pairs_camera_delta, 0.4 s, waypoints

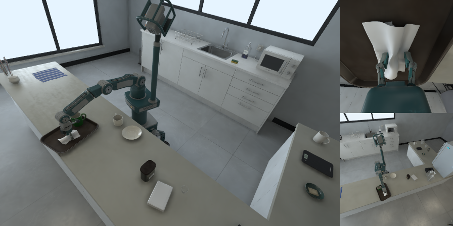R -751 182 1264, -12 76 63, 88 37 -28, 34. Base. Camera 1052, 12 -76 -64

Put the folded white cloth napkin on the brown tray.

position x=-1 y=+4 z=+3 rotation rx=+0.1 ry=+0.0 rz=+0.0 grip=+22
